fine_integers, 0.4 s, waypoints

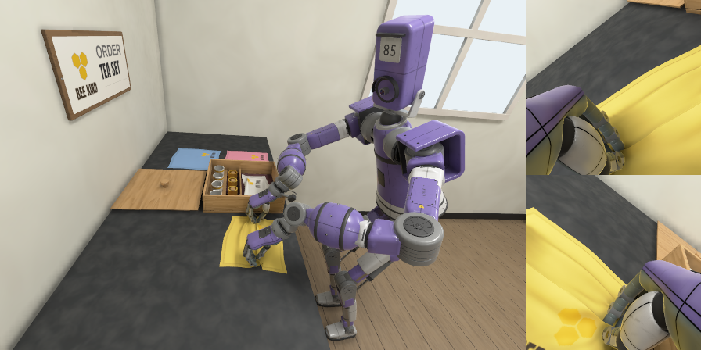R 552 74 21, 2 0 -100, 100 -2 2, 0, tips 16 42 122, 21 55 124, 4 55 124, -13 53 122. L 568 257 20, 1 0 -100, -100 2 -1, 0, tips 16 -42 122, 21 -55 125, 4 -55 124, -13 -53 122. Base. Camera 663 816 648, -13 -86 -49, -99 10 10
55165,7419,2060,22375,21905,191,0,1554,4202,12209,2070,5543,12409,374,5520,12361,-1288,5332,12196,56787,25744,2042,-21943,22350,-161,0,1550,-4205,12210,2092,-5532,12453,381,-5499,12372,-1277,-5269,12193,0,0,0

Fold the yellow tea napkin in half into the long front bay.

55272,7454,3661,22442,21943,-49,0,1652,4852,11922,2022,5070,12248,376,5367,12337,-1288,5231,12196,56678,25760,3461,-21835,22439,38,0,1653,-4934,11942,2070,-4946,12250,387,-5509,12378,-1277,-5345,12192,-11,0,1
